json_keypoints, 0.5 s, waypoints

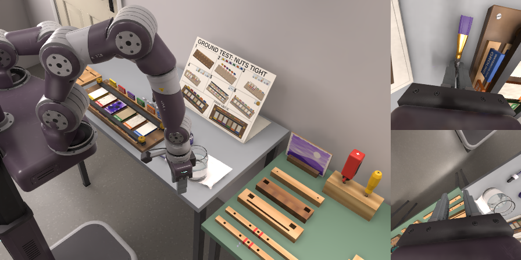R 243 -411 1002, 0 0 -100, 42 91 0, 36. L 569 16 834, 0 0 -100, -100 3 0, 11. Base. Camera -209 -896 1828, 54 50 -68, 70 -72 2
{"right": {"points": [243.1, -411.1, 1122.0, 231.6, -436.2, 1001.9, 255.2, -385.9, 1002.0]}, "left": {"points": [568.1, 16.7, 954.2, 553.4, 16.8, 834.2, 584.0, 15.9, 834.3]}, "base": [0.0, 0.0, 0.000]}

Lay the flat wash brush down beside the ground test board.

{"right": {"points": [289.2, -386.2, 1117.2, 273.1, -422.8, 997.1, 305.0, -349.2, 997.2]}, "left": {"points": [567.6, 18.1, 971.9, 545.3, 18.5, 851.8, 590.9, 17.1, 852.0]}, "base": [0.0, 0.1, 0.000]}
